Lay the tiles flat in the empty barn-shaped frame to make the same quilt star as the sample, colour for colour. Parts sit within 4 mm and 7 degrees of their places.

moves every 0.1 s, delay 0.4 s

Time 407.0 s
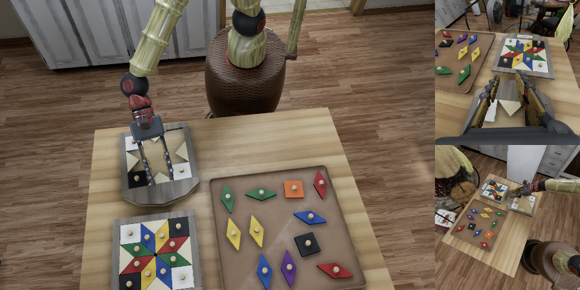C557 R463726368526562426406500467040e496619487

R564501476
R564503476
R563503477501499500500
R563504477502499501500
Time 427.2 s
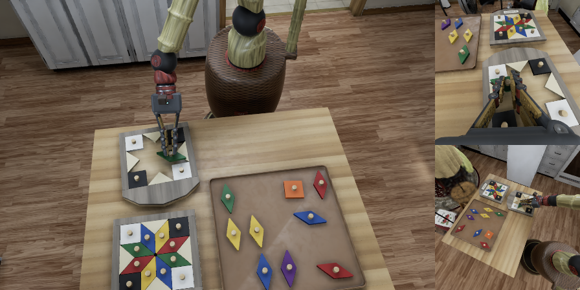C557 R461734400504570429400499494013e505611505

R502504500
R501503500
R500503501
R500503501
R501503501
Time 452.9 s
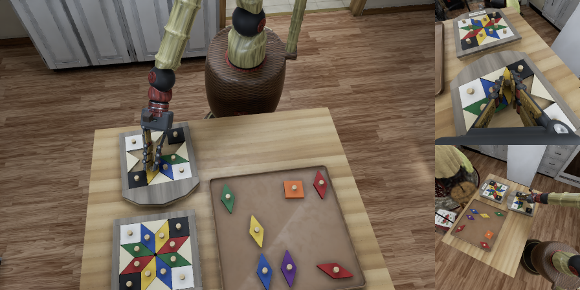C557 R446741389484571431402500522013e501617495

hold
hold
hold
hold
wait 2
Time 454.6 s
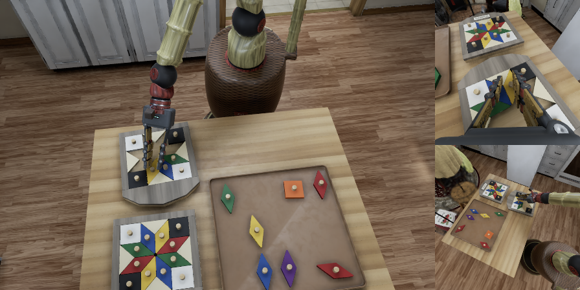C557 R450735388486570430402500520025e503615497

R573493494496485499500
R573496494496485499500
R573498494497486499500
R573500495498486499500
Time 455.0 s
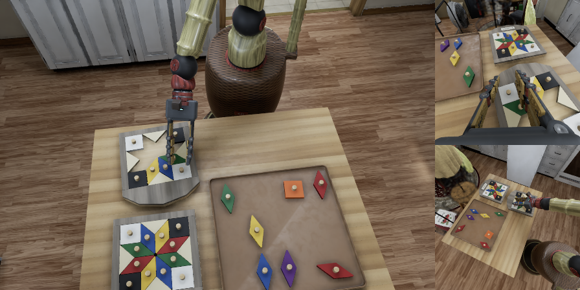C557 R473726386496564423400499505040e513611505

R574501495500486499500
R573503495501485499500
R573505495501485500500
R572506496502486500500
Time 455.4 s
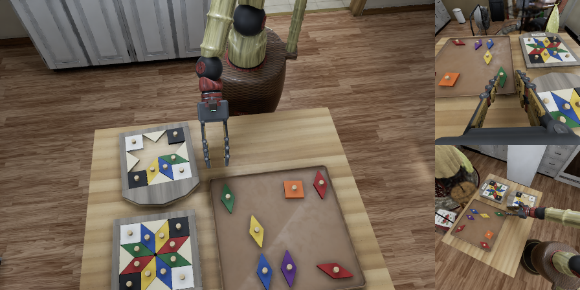C557 R503725383510560421401499487040e520611509

R572507496503486500500
R572508495504486501500
R572511495504486501500
R570512496505487502500
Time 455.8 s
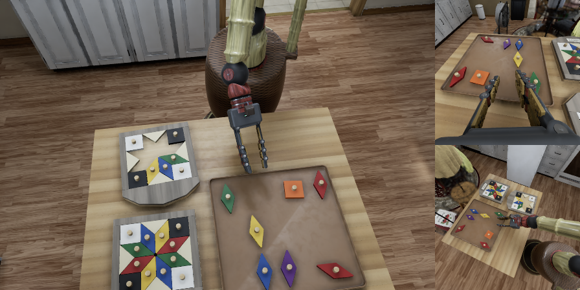C557 R532727381525561425405499468040e525611507

R560512497504489502500
R548510497503492501500
R533509499502494500500
R523507499502496500500
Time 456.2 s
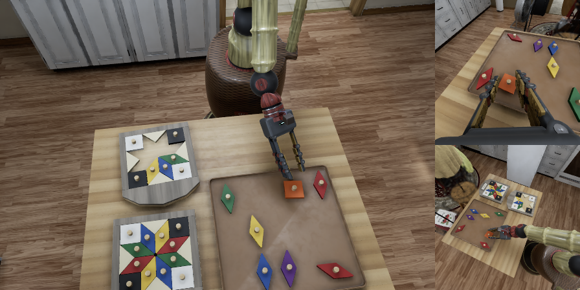C557 R561731379536566434413500451040e530612500

R513506500
R507503500500499500500
hold
hold
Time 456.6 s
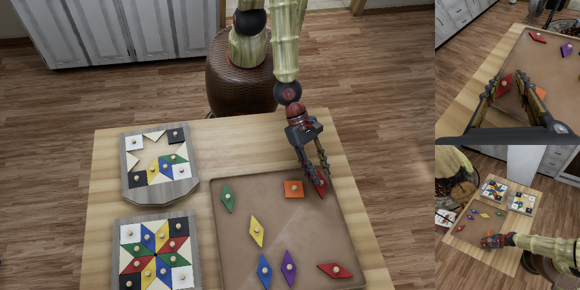C557 R579736377541570441418500443040e536613492

hold
hold
R500499500
hold
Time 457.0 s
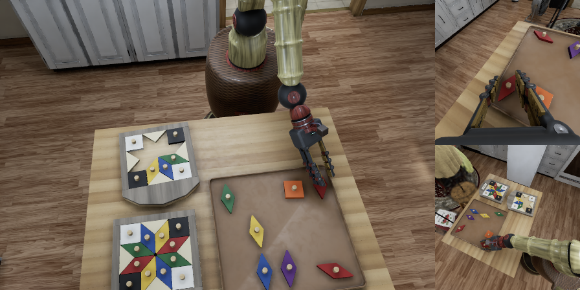C557 R582738377542570442419500442040e538615489

R499501501500500500483
R498506501
R498510501
R499511501
R499508501
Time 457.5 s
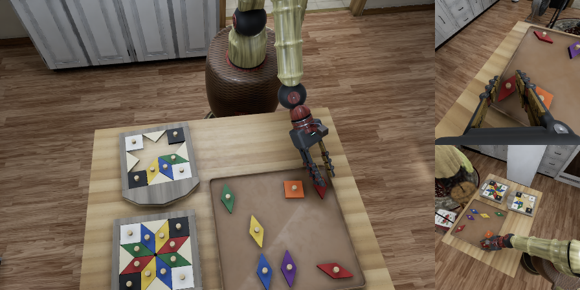C557 R582738377542570442419500442040e538615489

R499504501
R499502502
hold
hold
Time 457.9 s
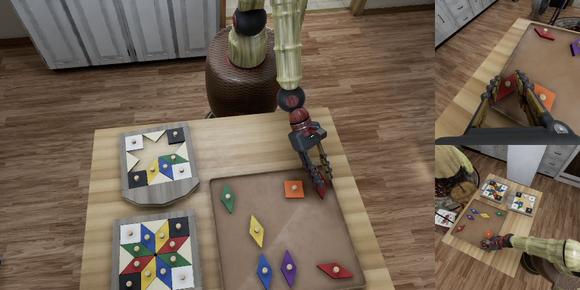C557 R582742377542571443419500442032e538617487

hold
R499499501500500500477
hold
hold
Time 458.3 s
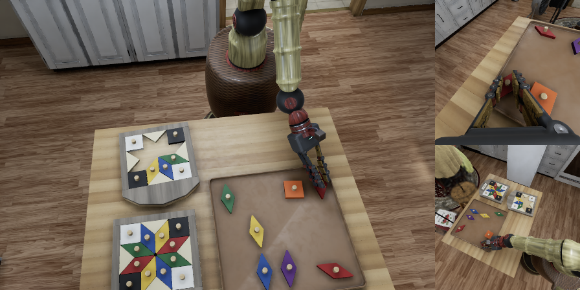C557 R582743377542570442419500442023e538618487

hold
hold
hold
R500498501
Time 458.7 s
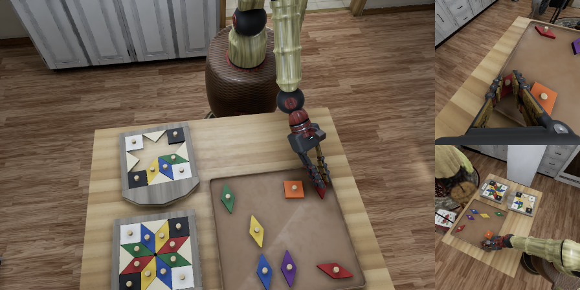C557 R582743377541570442419500442023e538618487

hold
hold
hold
hold
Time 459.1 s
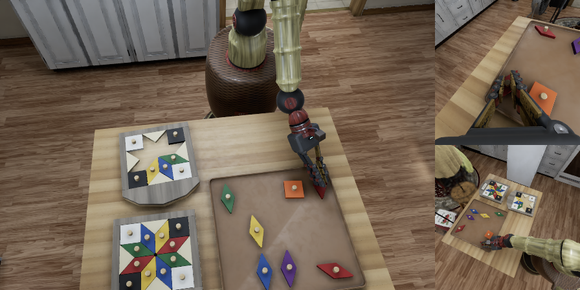C557 R582744377541570442419500442013e538618487

hold
hold
R499498501
R498498501
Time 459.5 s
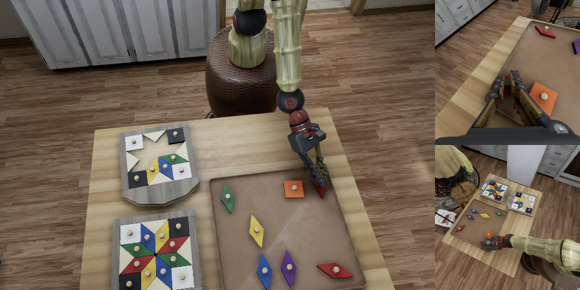C557 R582744377541570442419500442013e538618487

R497498501
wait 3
R498492502
R495485502
R487476502499502500500
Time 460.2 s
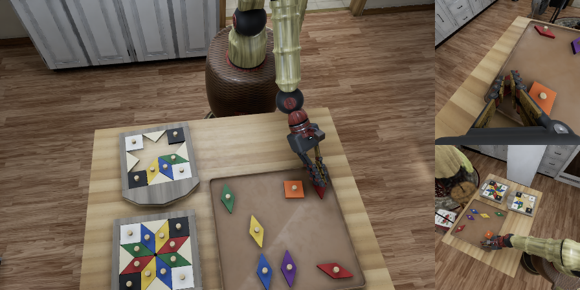C557 R581743377542570442419500442013e538618487

R476472503499505499500
R458471506498508498500
R442473507497511498500
R433479508497513499500
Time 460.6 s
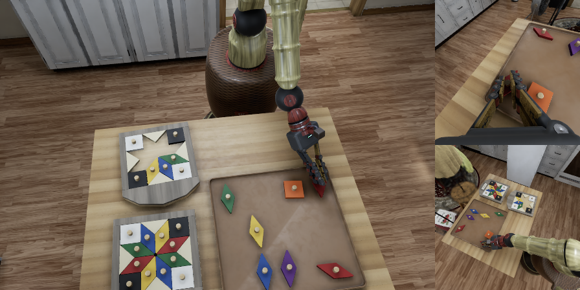C557 R580740377541570442419500442013e537617488

R431484508498513499500
R430490508498513500500
R430492507498514500500
R429494508499515500500
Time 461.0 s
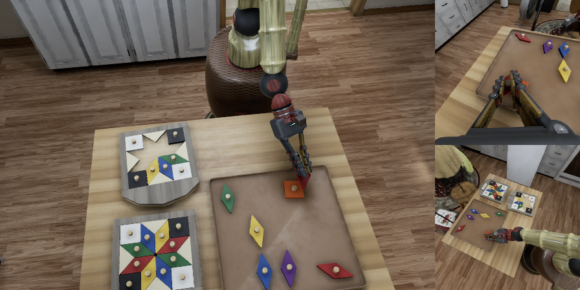C557 R559728380534567434411500454013e530610501

R429495509499514500500e490497507
R429497509499514501500e489499503
R429499508499514501500
R428501508500515501500
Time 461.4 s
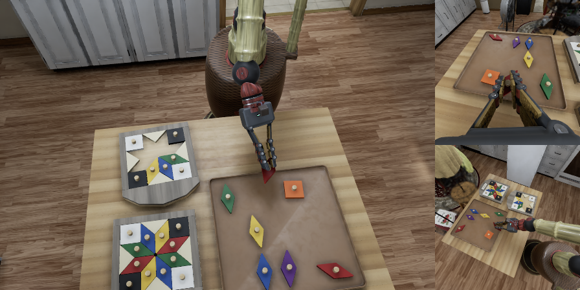C557 R531725383523565427404501471013e526609509

R428501508501515501500
R428502509502514501500
R429503509502514500500
R429504509502514500500
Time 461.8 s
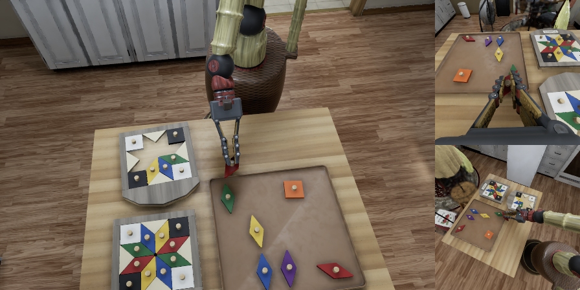C557 R507725386511564424401500486013e523608510

R429505509502515501500
R429506509502515501500
R431508509503514500500
R440509508503512500500
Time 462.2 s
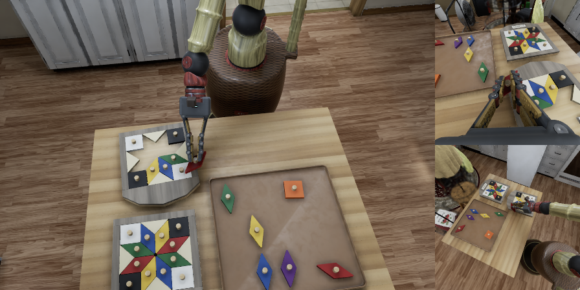C557 R478727389497566425400501505013e517609509

R452508506503510500500
R466507504502507501500
R477506503501505501500
R487505502500503501500
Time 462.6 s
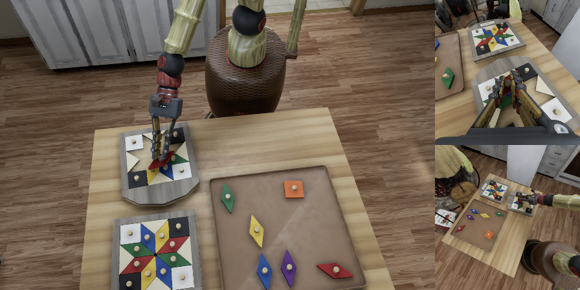C557 R448730393483569430403501525013e506611502

R494503502500502500500
R498501501
hold
hold
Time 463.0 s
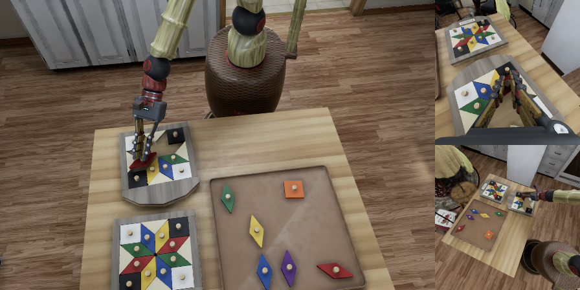C557 R438733394478570432405500532013e502612500

R501498501
hold
hold
hold
R502499501
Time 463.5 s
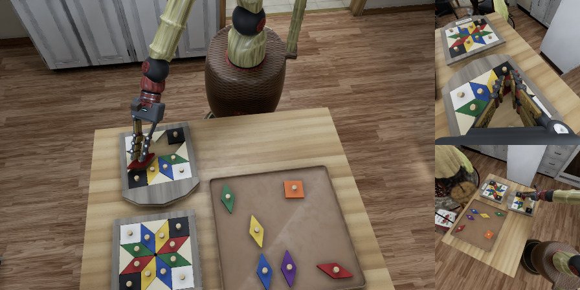C557 R436734394477570433406500533013e501613499

R503499501
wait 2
R501498501
hold
R501500501
R501505501500500501500
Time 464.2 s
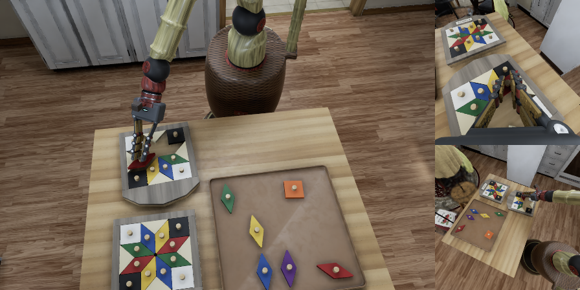C557 R437735394477570433406500533013e501613499

R501507501
R502506501
R502502501
R501500501
hold
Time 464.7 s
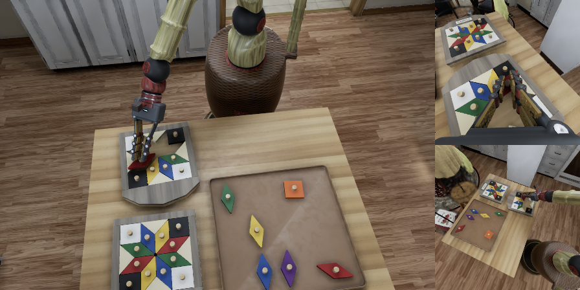C557 R437735394477570433406500533013e501614499

hold
hold
R501499501
R501501500500499500500
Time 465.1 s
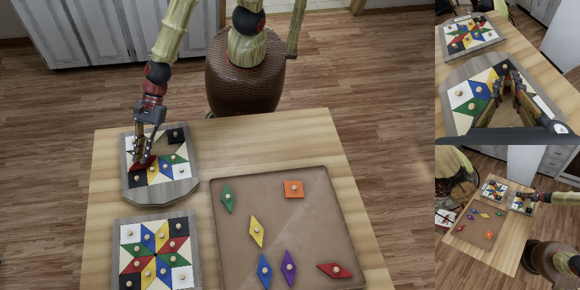C557 R437738394476570433406500533013e501616498

R501502500
R501503501500499500500
R501503501
R501503500
R501502500
